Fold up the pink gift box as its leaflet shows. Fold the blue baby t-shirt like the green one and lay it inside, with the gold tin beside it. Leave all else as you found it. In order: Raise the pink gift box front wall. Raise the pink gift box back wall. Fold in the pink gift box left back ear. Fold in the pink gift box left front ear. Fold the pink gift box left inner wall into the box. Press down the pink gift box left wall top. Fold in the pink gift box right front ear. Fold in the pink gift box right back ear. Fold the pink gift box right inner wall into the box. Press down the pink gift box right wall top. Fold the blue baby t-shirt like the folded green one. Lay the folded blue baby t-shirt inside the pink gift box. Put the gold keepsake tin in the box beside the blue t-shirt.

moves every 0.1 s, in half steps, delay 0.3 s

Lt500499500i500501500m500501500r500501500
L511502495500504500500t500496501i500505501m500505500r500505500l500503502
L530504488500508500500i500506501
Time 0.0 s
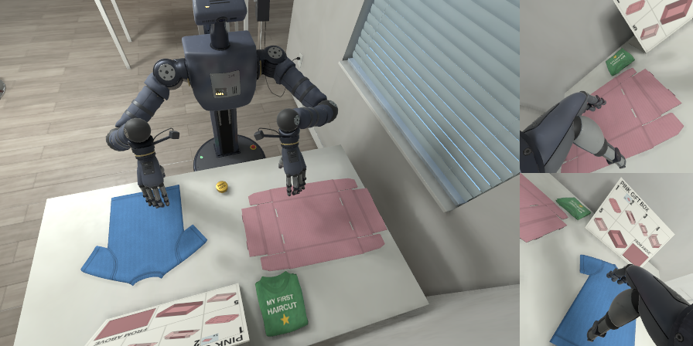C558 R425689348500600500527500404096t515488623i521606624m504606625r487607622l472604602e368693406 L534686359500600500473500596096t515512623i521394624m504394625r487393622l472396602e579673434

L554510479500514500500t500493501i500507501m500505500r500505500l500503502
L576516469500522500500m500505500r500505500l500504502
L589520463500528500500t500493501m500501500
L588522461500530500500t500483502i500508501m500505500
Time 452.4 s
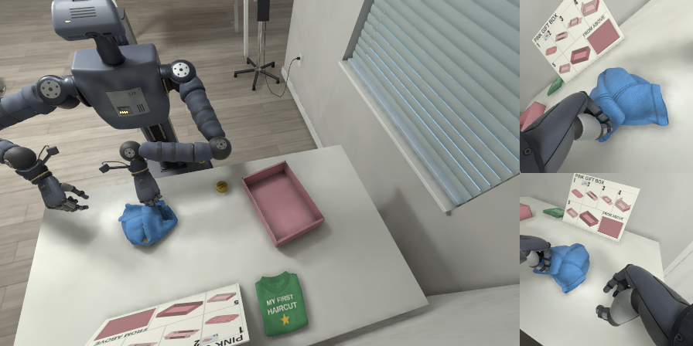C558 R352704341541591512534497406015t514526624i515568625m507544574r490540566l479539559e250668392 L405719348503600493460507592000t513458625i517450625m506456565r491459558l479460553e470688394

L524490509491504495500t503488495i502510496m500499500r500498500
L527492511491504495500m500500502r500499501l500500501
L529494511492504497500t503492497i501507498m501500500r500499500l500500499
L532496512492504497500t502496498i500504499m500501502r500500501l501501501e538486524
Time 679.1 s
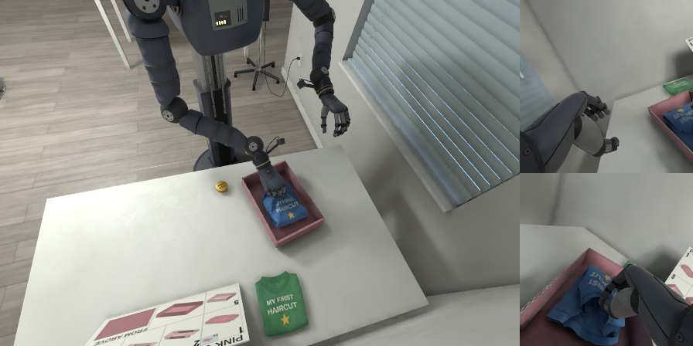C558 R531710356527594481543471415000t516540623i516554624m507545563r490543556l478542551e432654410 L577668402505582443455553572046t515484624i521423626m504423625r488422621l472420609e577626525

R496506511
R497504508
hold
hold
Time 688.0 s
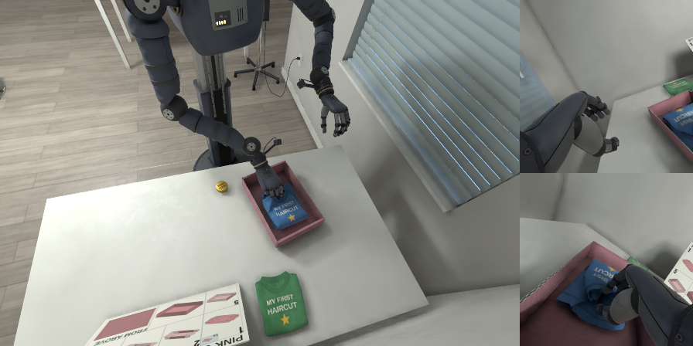C558 R529716360527594481543471415012t515527624i515566625m506543570r490541565l478540557e431655413 L577668402505582443455553572046t515484624i521423626m504423625r488422621l472420609e577626525

Rm500500502
Rm500500502
Rm500501502
Rl501499501
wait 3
R499494503
R497488504
R495480504
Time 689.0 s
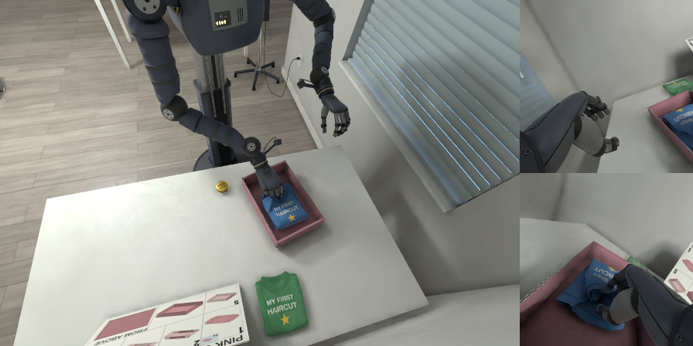C558 R529716360527594481543471415013t515527624i515567625m506544574r490540566l479539560e431655413 L577668402505582443455553572046t515484624i521423626m504423625r488422621l472420609e577626525

R493472508
R491470509499500498500
R488472508498500496500
R484476508496500497500
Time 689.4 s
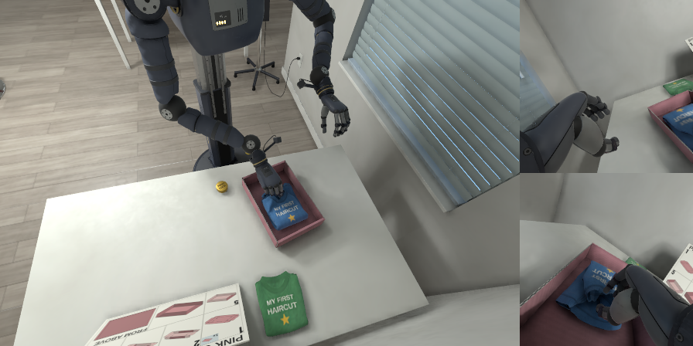C558 R529712361527594481543470415013t515527624i515567625m506544574r490540566l479539560e430655413 L577668402505582443455553572046t515484624i521423626m504423625r488422621l472420609e577626525

R482476508496498495500
R477478507497498495500
R474478506497498495500
R472480506496500495500
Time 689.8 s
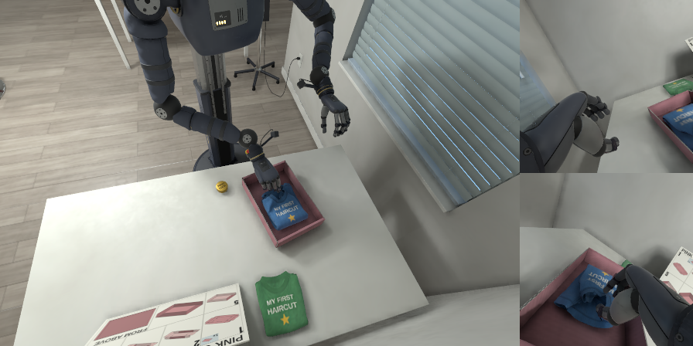C558 R526707363529593479542468415013t515527624i515567625m506544574r490540566l479539560e425655414 L577668402505582443455553572046t515484624i521423626m504423625r488422621l472420609e577626525

R472482506496500495500
R476488505497500495500
R484490503
R491496500
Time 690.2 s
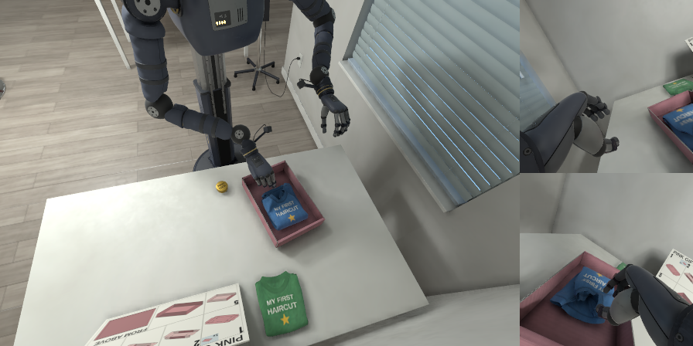C558 R521702364533592478542465416013t515527624i515567625m506544574r490540566l479539560e418655415 L577668402505582443455553572046t515484624i521423626m504423625r488422621l472420609e577626525

hold
R500500500
hold
hold
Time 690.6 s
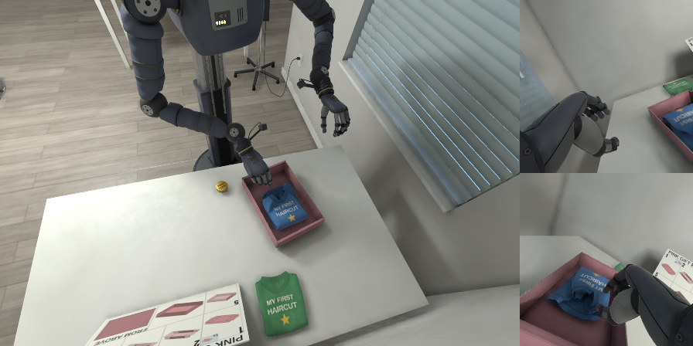C558 R518700365535591477541463417013t515527624i515567625m506544574r490540566l479539560e413654416 L576668402505582443455553572046t515484624i521423626m504423625r488422621l472420609e577626525

Lt500503501i500496501m500504498r500501500
Lt500511501i498486501m501520488r500513496l501506500
Lt500521500i496479500m501528472r501530479l504525492
Lt500524498i495479498m502528458r502536455l507540471
Lt500518497i496485497m501514464r502523452l505533456
Lt500509498m501505478r501508471l502515461
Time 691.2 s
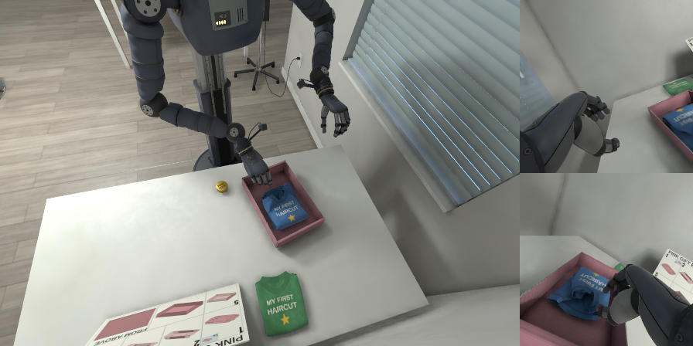C558 R518700365535591477541463417013t515527624i515567625m506544574r490540566l479539560e413654416 L577668402505582443455553572049t515488625i521418627m504429622r488425621l473421609e577626525

Ll500502481
Lm500500497r500500498
R500500500500498500500 L497502499t500491501i500504501m500500499r500499496l501499497
R499500498500496500500t500505499i500495499m500500499r500500499l500500499 L485510492503504501500t500489501i500511501
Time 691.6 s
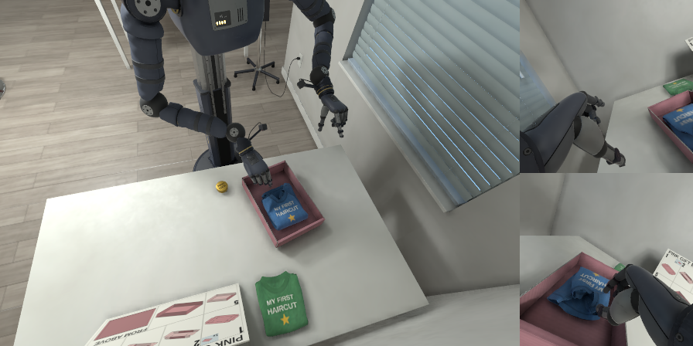C558 R518700365535591477541463417013t515527624i515567625m506544574r490540566l479539560e413654416 L577668402505582443455553572071t515511623i515395624m506456577r490460571l479462568e577626525

R496498497502494499500t500502500i500497500m499500500r500499500l500501500 L471520485505508502500t500487501i500512501
R496498495503494501500t500506499i501494499m500500499r500500499l500500499 L464526479506512504500t500487500i500513500l500500499
R497498495503494501500t500498500i500501500m500500501r499500500l500500501 L463526478506512504500t500487500i500513500
R498500496503492501500t500499500i500501500r500501500 L466524478505512502500t500487500i500513500
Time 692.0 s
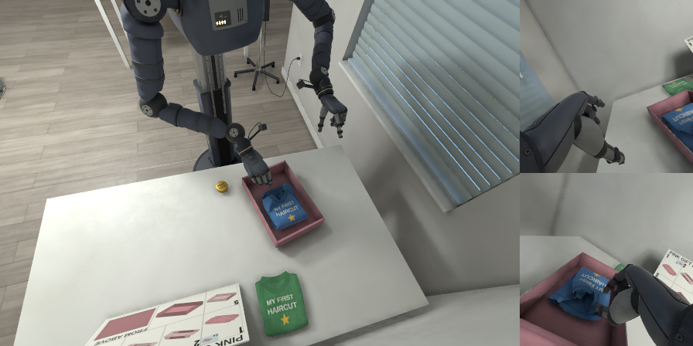C558 R518700365535591477542463417012t515528624i515566625m506544574r490540566l479539559e412654416 L575669402504582443456553573062t515505624i515400625m506456575r490460567l479461561e577626525

R499500498503492501500t500498501 L468524479505512502500t500487500i500513500e518500467
R499498498503494501500 L468524479508512503500t500489500i500512500
R500498496503494501500 L469524477508512503500t500491500i500512500
R499500494503492501500r500499500 L469524477506512504500t500492500i500511500e517500461
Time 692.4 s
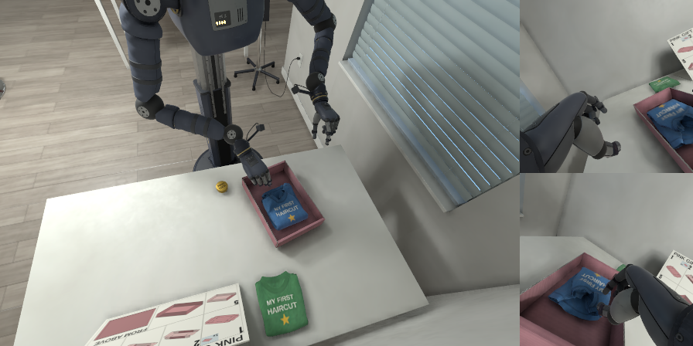C558 R517700364536591481547464419009t515530624i516564625m506544574r490540566l479539560e410653412 L567674397498585447461548578038t515490624i515417625m506456575r490460566l479461560e578629519

R499500494503492501500 L469522477506512504500t500491500i500504500e522494457
R500500496503494501500 L472522478505512502500t500497500i500504500e521492455
R500500496503494501500 L471522476505512502500t500496500e518494454
R500500496503492501500 L474524477508512503500t500498499i500504499e517494452
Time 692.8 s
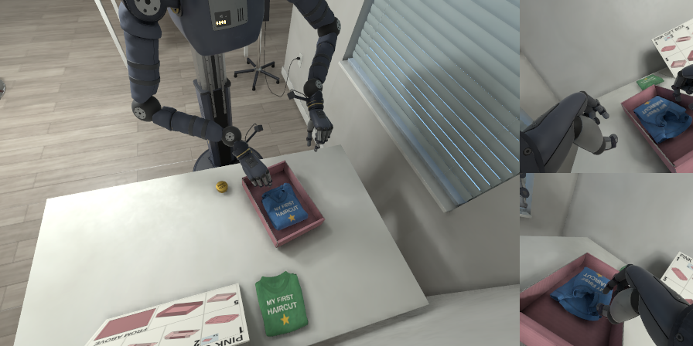C558 R517700363536592484551466421009t515529625i515564625m506544575r490541566l479539560e409651408 L560680393491587451467544584019t515477624i515431625m506456574r490460566l479461560e582629511

R502498495503492501500 L476522476508510503500t501491498i501510498m500500498r500500498l500500498e517494452
R505500496504490500500e496482458 L475522474505510502500t500497499i500503499m500500499r500500499l501500500e514492449
R505498497505488502500e496466429 L474522472505510502500t501492498i501507498m500500498r500500498l500500498e512492446
R510498498504488503500e504444395 L475520470507510501500t500503501i499495501m500500501r500500501l500500501e511490442
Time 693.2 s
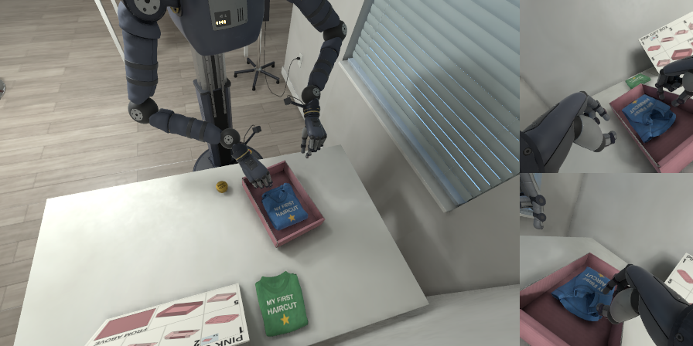C558 R517700362536592487555468423009t515529625i516564625m506544575r490540566l479539560e408650403 L555684388487589456474540588012t515473625i516435625m506456574r490460566l479461560e586628501

R505502496504488503500e513424377 L473520466507510501500e510488436
R503504492505488502500e526414380 L475520465506510499500t499505502e512480431
R499506487506488504500e536412393 L475520465506510499500e512476426
R499504489504488505500e542418414 L478520466506510499500e509472425
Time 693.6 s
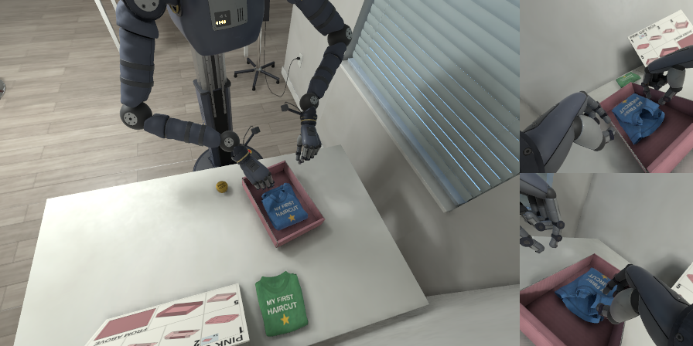C558 R519699362536593493562471427009t515529625i516564625m506544575r490540566l479539560e408643389 L548690382482591462481535592002t516466623i516442624m506456573r490460565l478461558e588626489

R499506489504488505500e541430437 L479520470507510501500e503472426
R503506492504488505500e537446456 L482518471507510501500e499472432
R504506494504488505500e531458468 L483518473506510499500e495476436
R505504496504488503500e525468477 L486520475506510499500e493478442
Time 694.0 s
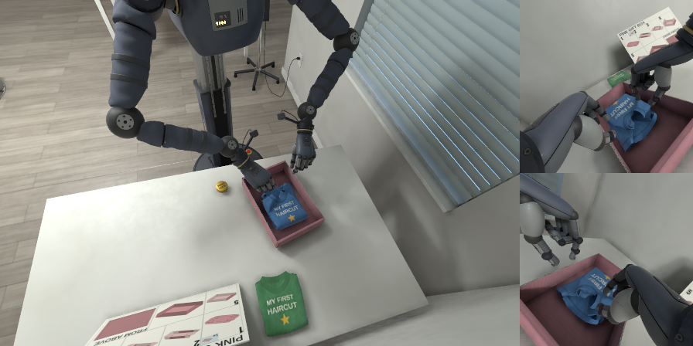C558 R519700360534594499568474432009t515529625i516564625m506544575r490540566l479539560e414625367 L543694375480592468488530594009t515471625i516436625m506456574r490460566l478461560e590622474

R504506494504488503500 L488520479506510499500e490484450
R505508496e516488492 L492520482e487494467
R504510498 L491522486e485504476
R504510500 L493522490
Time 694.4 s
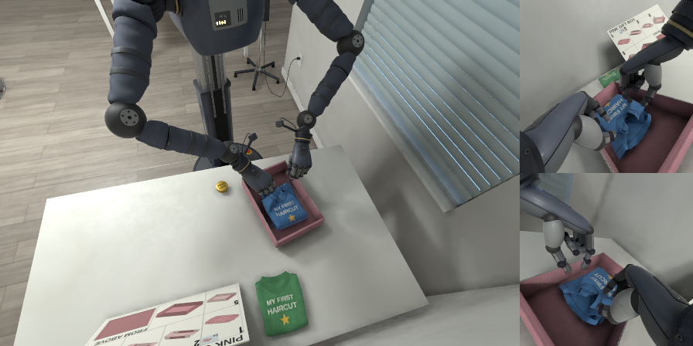C558 R519702358532595504574478437009t515529625i516564625m506544575r490540566l479539560e421616359 L539699369477594474495526596009t515471625i516436625m506456574r490460566l478461560e589617460

R504516500 L493522490
R505518497 L493522490
R506520499 L496524491e483512488
R506520499 L497524493e485510487
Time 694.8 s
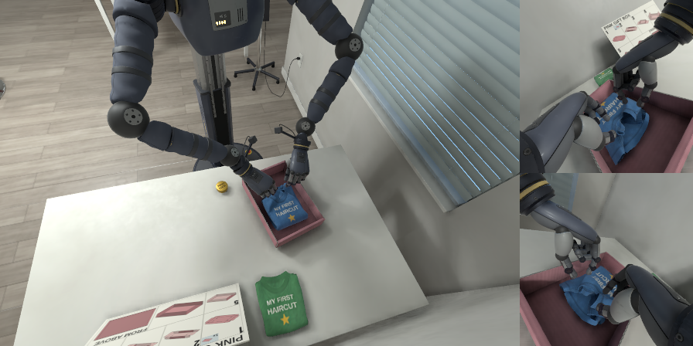C558 R520704358531595506577479439009t515529625i516564625m506544575r490540566l479539560e423615359 L538703366477594476497524597009t515471625i516436625m506456574r490460566l478461560e586617454

R504520498 L497522495
R502512499 L499514498
R501504502
L500498500
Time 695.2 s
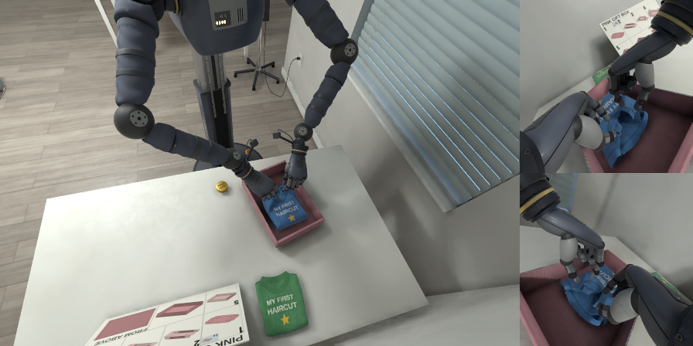C558 R521708357531595506577479439009t515529625i516564625m506544575r490540566l479539560e425618361 L536708364477594476497524597009t515471625i516436625m506456574r490460566l478461560e582620452

hold
hold
hold
R499502498 L500502500
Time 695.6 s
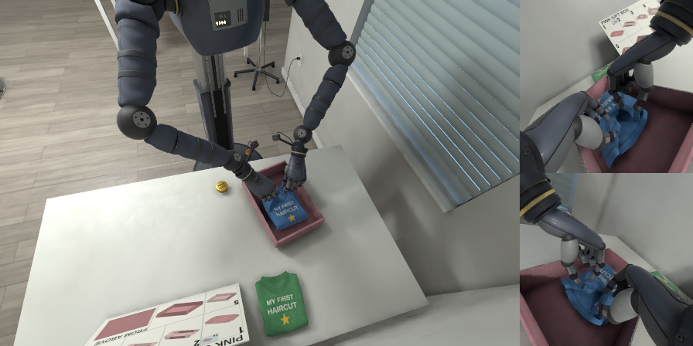C558 R522710357531595506577479439009t515529625i516564625m506544575r490540566l479539560e426620361 L536710364477594476497524597009t515471625i516436625m506456574r490460566l478461560e581621452

R499506498 L500506500
R500512500 L498514501
R501516502 L496518502
R500518500 L496520502
R500518500 L498518501
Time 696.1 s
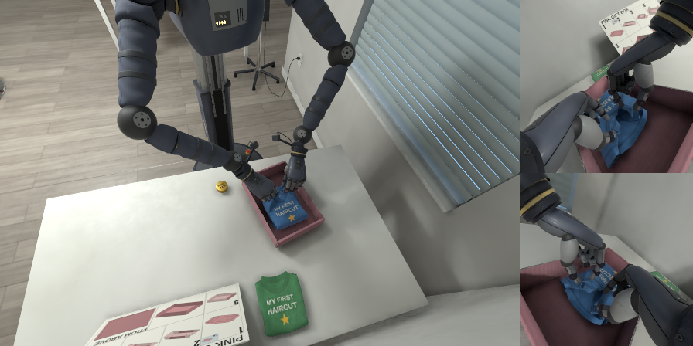C558 R522711357531595506577479439009t515529625i516564625m506544575r490540566l479539560e426620362 L536711364477594476497524597009t515471625i516436625m506456574r490460566l478461560e581622452

R500518500 L498518501
R499516503 L498518501
R500512500 L498514501
R500508500 L498510501
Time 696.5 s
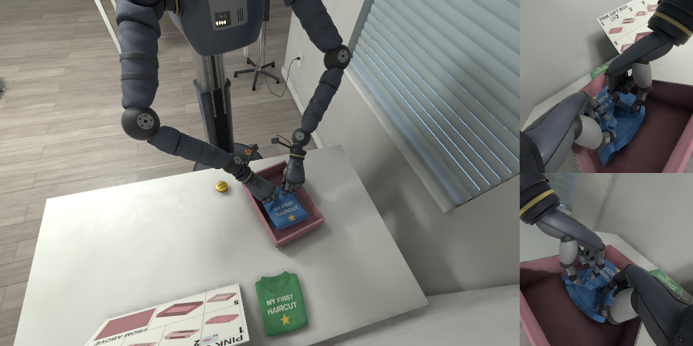C558 R522714357531595506577479439009t515529625i516564625m506544575r490540566l479539560e427623363 L536715364477594476497524597009t515471625i516436625m506456574r490460566l478461560e578625453

R500506500
hold
hold
hold
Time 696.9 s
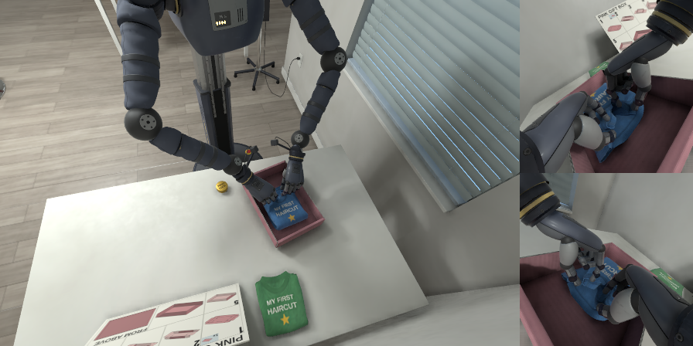C558 R522717357531595506577479439009t515529625i516564625m506544575r490540566l479539560e427625365 L535718364477594476497524597009t515471625i516436625m506456574r490460566l478461560e576628453

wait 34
Rt500502500 Lt500497500
R500502500t500506500i500496501 Lt500493500i500503501
R500504500
Rt500506500i500495500 Lt500494499i500505500
Rt500505500i501493500 Lt500494500i501507500
Rt500505500i501493500 Li501507500
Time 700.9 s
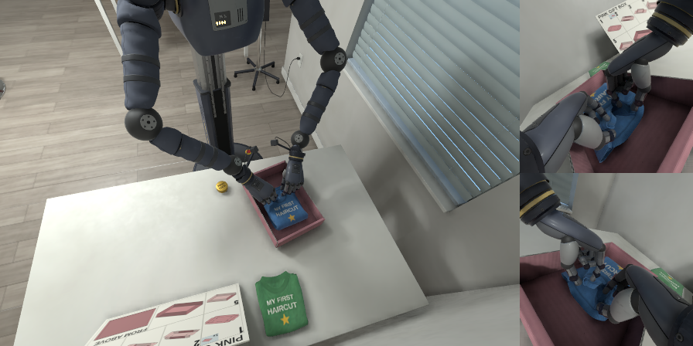C558 R522717357531595506577479439007t515531625i515564625m506544575r490540566l479539560e427625365 L535718364477594476497524597007t515468625i515437625m506456574r490460566l478461560e576628453

Rt500505500i501493500 Lt500496500i501506500
Rt500506500i501492499 Lt500494500i501507499
Rt500506499i501493498 Lt500493499i501507498
Rt500506499i501494498 Li501507498
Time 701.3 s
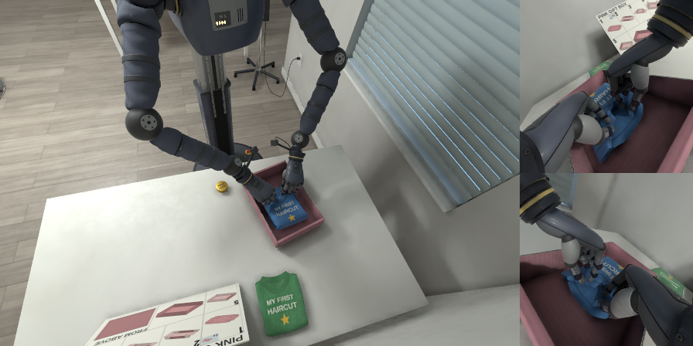C558 R522718357531595506577479439000t515538625i516557626m506544575r490540566l479539560e427626366 L535718364477594476497524597000t515461625i516444626m506456574r490460566l478461560e576628453

Ri500498499
Rt501512497i502491497m500500498r500500499l500500499 Lt501489495i502514495m500500498r500500498l501500498
Rt502519494i503485494m500500497r500500497l501500497 Lt501482492i503520492m500500497r500500497
Rt502523492i503481492m500500497 Lt502480491i504522491m500500497l501499497
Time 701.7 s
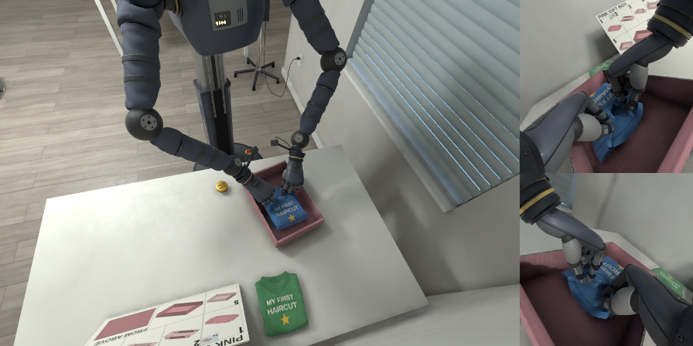C558 R522718357531595506577479439000t515540626i517550625m506544575r490540566l479539560e427626366 L535718364477594476497524597000t515459626i516445627m506456574r490460566l478461560e576628453

Rm500500497r500500497l501501497 Lt501479492m500500497r500500497
Rm500500497r500500497l501500497 Lt500479492m500500497r500500497l501500497
Rm500500497r500500497 Lm500500497l500500498
R498498501m500500497r500500497l500500498 L501498502m500500497r500500497l500500498
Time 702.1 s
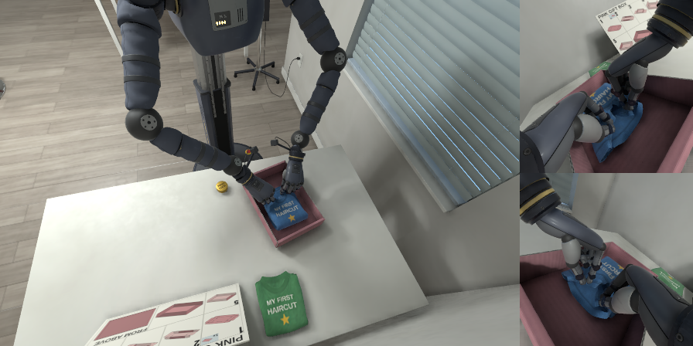C558 R522718357531595506577479439000t514541626i517550625m506544572r490540563l479539557e427625366 L535718364477594476497524597000t516460625i518447626m506456571r490460563l479460557e576628453

R498494501m500500497r500500497l500500498 L501496502m500500497l500500498
R496490500m500500497l500500498 L502490504m500500497r500499497l500499498
R496488500m500500497r500501498l500501498 L503486505m500500497l500499498
R494486501m500500497 L503484505m500500497r500499498l500499498
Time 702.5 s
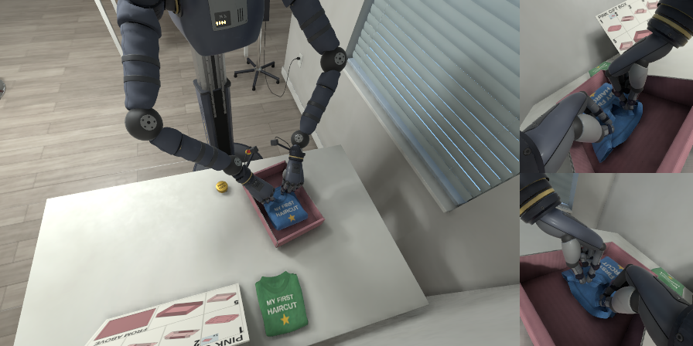C558 R522718357531595506577479439000t513541626i518549625m506544568r491540560l479539555e427625365 L535718364477594476497524597000t515460625i516446626m506456568r490460560l479460555e576628453

R495484503r499501499l500501499 L503484505m500499498r500499498
R496486502m500501498r499501499l500501499 L503488505l500499499
R498490501 L502492504r500499499
Rr500501499l500501499 L501494502501500502500r500498499
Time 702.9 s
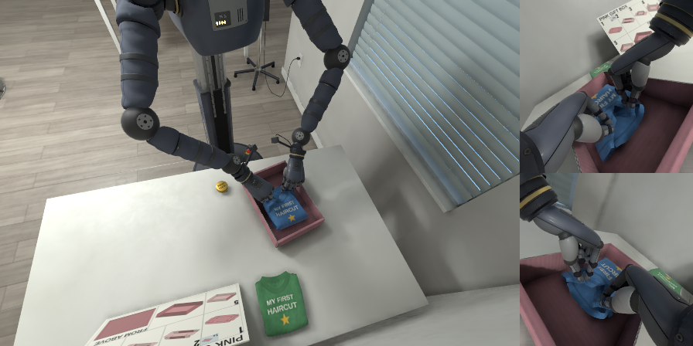C558 R521715357531595506577479439000t513541626i518549625m506544564r491540558l479540552e426623364 L536715365477594476497524597000t515460625i516446626m506456564r490459557l478459552e578626454

Rt502502499i499501501m500500502r500501501l500500501
Rm500499506r500500504l501499504
Rm500499508r500499506l501498506
Rt501505498i500498499m500499507r500499506
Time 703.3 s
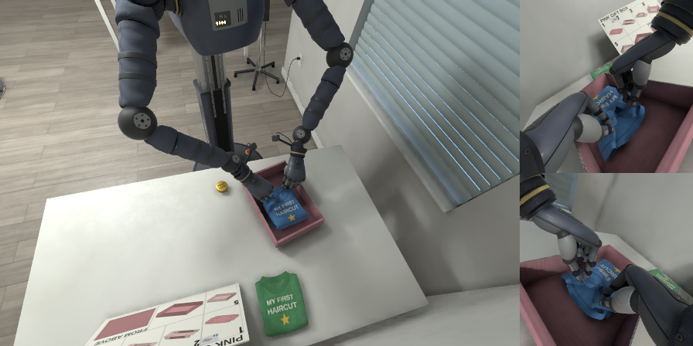C558 R520713358531595506577479439000t513541626i518549625m506545563r490541557l478541551e425622363 L536713366476594476497524597000t515460625i516446626m506455563r490458556l478458551e580624454

Rl500499503
hold
Rt501503499i500501500m500500501r500500501l500500501
Ri500502501m500500502r500500501l500500501
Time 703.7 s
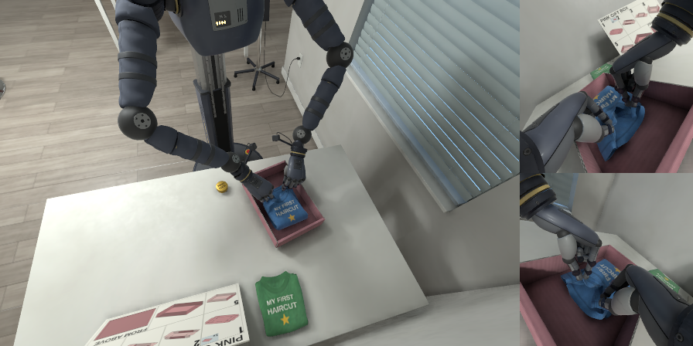C558 R520713358531595506577479439000t514540625i517550625m506543571r490540563l479539557e425622363 L536713366476594476497524597000t515460625i516446626m506455563r490457556l478458551e580624454

Rr500500502
Rl500500501
Rt501507498i501497499m500500499r500500501l501500500
Rt501507498i501496499m500500498r500500498l501500499
Rm500500497r500500497l501501498
Rt501505498i500499499
Rt501506498i500498499m500500499l500500499
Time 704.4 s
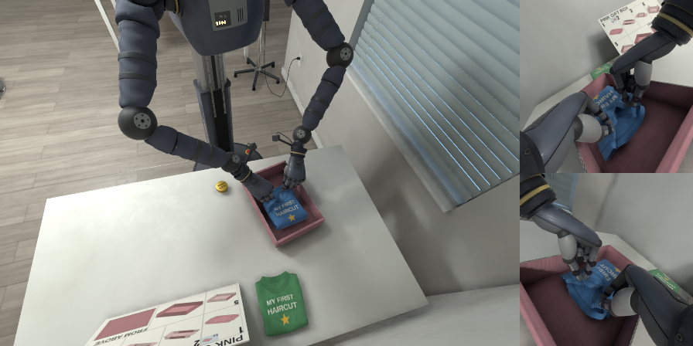C558 R520713358531595506577479439000t514539625i517552626m506543574r490540566l478539559e425622363 L536713366476594476497524597000t515460625i516446626m506455563r490457556l478458551e580624454

Rt501505498
Rt501502499i500502500m500500501r500500501l500500501
Rm500500502r500500502l500500501
Rt501503499l500500502
Rt501505499i500501500m500500502
Rm500500501
Rt501504499
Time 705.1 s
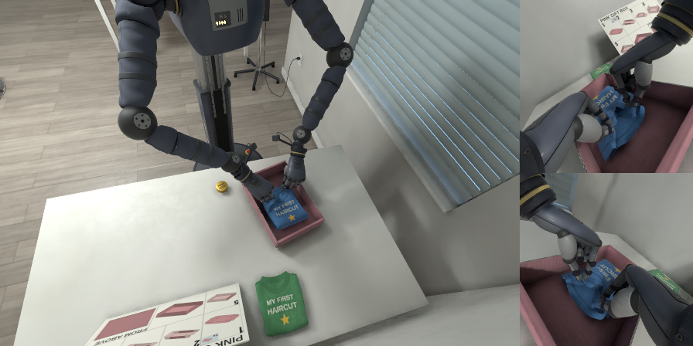C558 R520713358531595506577479439000t514538625i518550625m506543573r490540565l479539558e425622363 L536713366476594476497524597000t515460625i516446626m506455563r490457556l478458551e580624454

Ri500502500
Rt501503499
Rr500500501
hold
hold
Rt501504499
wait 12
Ri500502500
hold
hold
hold
hold
hold
Rt501503499
hold
hold
Rr500500499
hold
hold
hold
hold
hold
hold
Rm500500499l500500499
hold
hold
Rt500504499
hold
hold
hold
Rt501503499l501500500
Rm500500501
hold
hold
R500496500499496503500t500501499i499505501 L502498504
R502492499498490505500t500494500i498512502r500500501l500500501 L502494508
R504488498496486506500t500488500i498520502m500500501 L502490510
R502490499496484506500i498517500 L502490510
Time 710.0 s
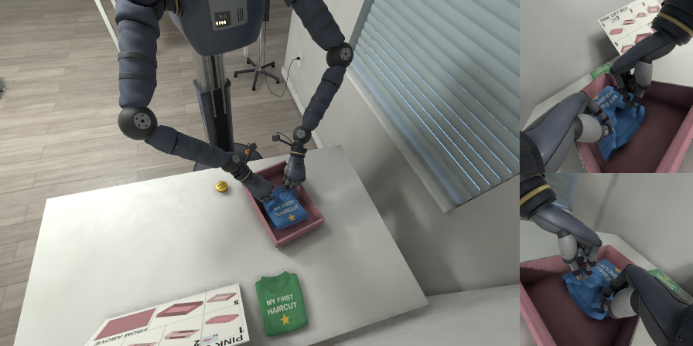C558 R520713358531595506577479439000t514538625i518550625m506543573r490540565l479540558e425622363 L536713366476594476497524597000t515460625i516446626m506455563r490457556l478458551e580624454

R501492497496486506500t501493500i499509499e521470484 L502494510
R502492495496486506500 L501496511
R503492496496486506500t501500500 L501496511
R501494497496486506500 L501498511
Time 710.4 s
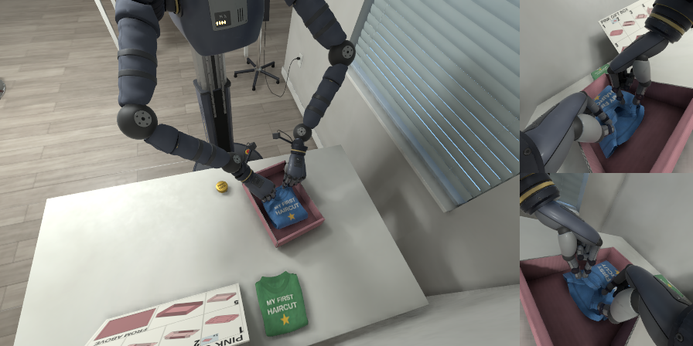C558 R520711357527596506582481446007t514531624i516562628m506543574r490540566l479540559e427617360 L537712367476594476497524597000t515460625i516446626m506455563r490457556l478458551e582622455

R502494499494484507500i499500499 L498498510
R503496496493480510500t500501500e535466486 L496500511
R505496496493478510500 L498502510
R505496497493478508500 L500504509
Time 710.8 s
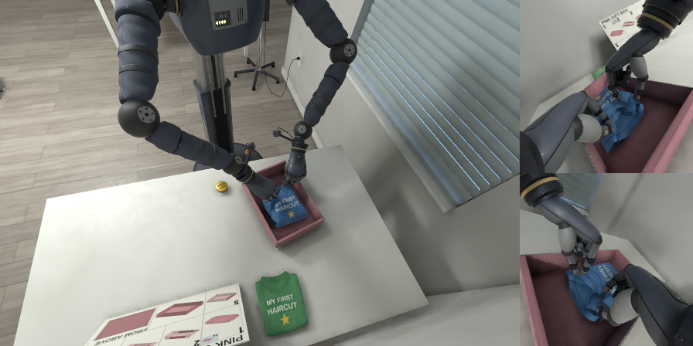C558 R521710357521597506588483456013t515527624i516567626m506543574r490540566l479540559e431612357 L537711370476594476497524597000t515460625i516446626m506455563r490457556l478458551e583622456

R506496499493478508500e535472495 L498504510
R506496499493478508500 L494504511
R507498497491478509500e539474497 L495506513
R505500497493478508500e530480499 L497508512
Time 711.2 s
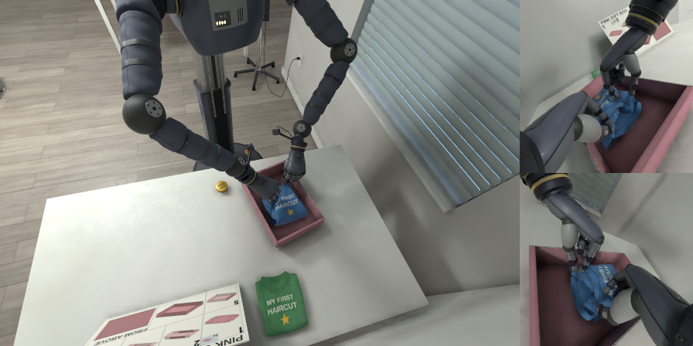C558 R521709356514599504595487471012t515528624i515567625m506543574r490540566l479540559e437606355 L537711372476594476497524597000t515460625i516446626m506455563r490457556l478458551e584622458

R505498497495484504500
hold
L498500501
L498500501
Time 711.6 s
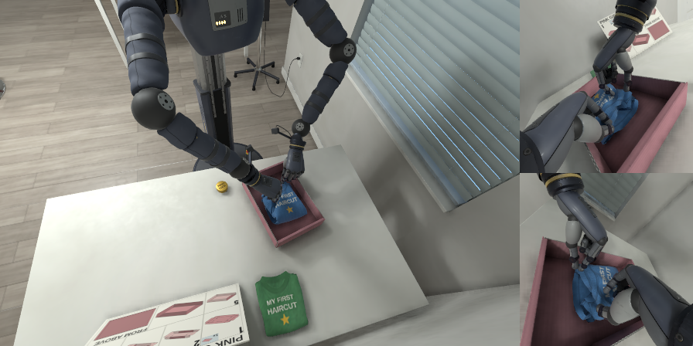C558 R522709355508600500599492488012t515528624i515567625m506543574r490540566l479540559e445601354 L536712374476594476497524597000t515460625i516446626m506455563r490457556l478458551e584623460

hold
hold
R500502500501504502500t500501500
R498504496501510502500t501506499i501496499m500500499r500500499
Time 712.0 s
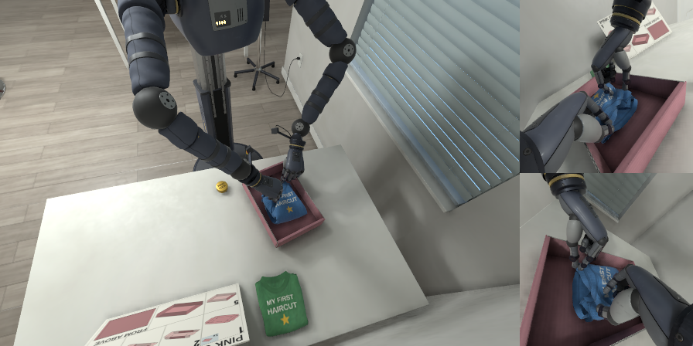C558 R522709355508600500599492491012t515528624i515567625m506543574r490540566l479540559e445600354 L536713374476594476497524597000t515460625i516446626m506455563r490457556l478458551e584623460

R497508493503518501500t500501500i500499500m499500500r500500501
R495514494504524500500t501505499i501497499m500500499r500500499
R495518494504526500500t501510497i501492498m500500497r500500497l500500498
R497518495504524500500t500501500i500501500m500500501r499500500l500499500
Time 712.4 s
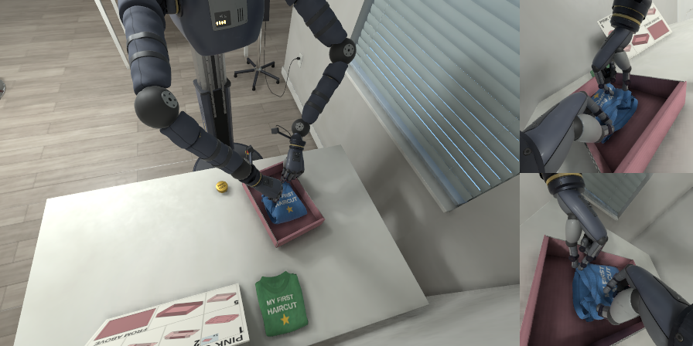C558 R522709355507600500599493488010t515529624i515566625m506543574r490540566l479540559e447600354 L536713374476594476497524597000t515460625i516446626m506455563r490457556l478458551e584623460

R498520496504520500500t500504499i500497499m500500499r500500499l500500499
R500520500503514501500t499492502i499505502m500500502r500500502l500500501
R500522500t499494501l500500501
R500524500500502500500
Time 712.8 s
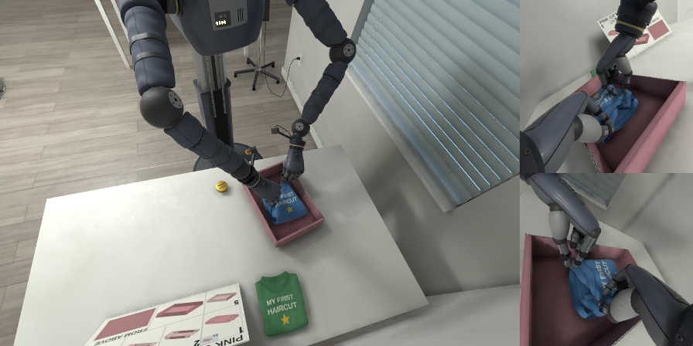C558 R521712353507600502596494472001t516536623i516561624m506543572r490540564l479540558e449601355 L536713374476594476497524597000t515460625i516446626m506455563r490457556l478458551e584623460

R500520500
R500514500
R500508500i500499500
hold
